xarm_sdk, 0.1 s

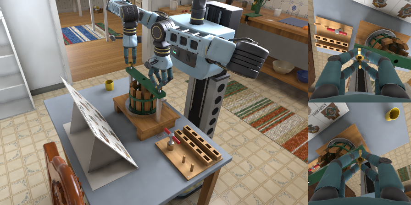R 339 -121 267, 0 0 -100, -50 -87 0, 0, tips 19 -6 130, 19 9 131, -19 8 131, -19 -7 130. L 339 128 264, 0 0 -100, 26 -97 0, 0, tips 19 7 130, 19 -8 130, -19 -7 130, -19 9 130. Base. Camera 807 749 734, -47 -66 -59, -83 56 4
right.set_servo_cartesian([339.4, -120.5, 266.5, -179.7, 0.1, -30.1])
right.set_gripper_position(0)
right.move_thumb(18.8, -6.2, 130.1)
right.move_index(18.6, 9.1, 130.9)
right.move_middle(-18.6, 8.1, 130.5)
right.move_ring(-18.6, -7.2, 130.2)
left.set_servo_cartesian([338.8, 127.7, 264.4, -179.9, -0.1, 15.2])
left.set_gripper_position(0)
left.move_thumb(19.0, 7.1, 129.8)
left.move_index(18.6, -8.2, 130.3)
left.move_middle(-18.6, -6.7, 130.4)
left.move_ring(-18.6, 8.6, 130.1)
base.move(0.0, 0.0, 0.0)

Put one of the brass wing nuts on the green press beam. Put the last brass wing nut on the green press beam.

right.set_servo_cartesian([339.5, -120.3, 258.1, -179.8, 0.0, -30.1])
right.move_thumb(18.8, 16.9, 116.1)
right.move_index(18.6, -27.5, 103.1)
right.move_middle(-18.6, -27.0, 104.2)
right.move_ring(-18.6, 26.6, 104.4)
left.set_servo_cartesian([338.9, 127.9, 255.9, -179.9, -0.1, 15.2])
left.move_thumb(18.0, -14.9, 116.8)
left.move_index(18.6, 27.1, 103.8)
left.move_middle(-18.6, 27.5, 104.0)
left.move_ring(-18.6, -26.3, 103.8)
base.move(0.1, -0.1, 0.0)
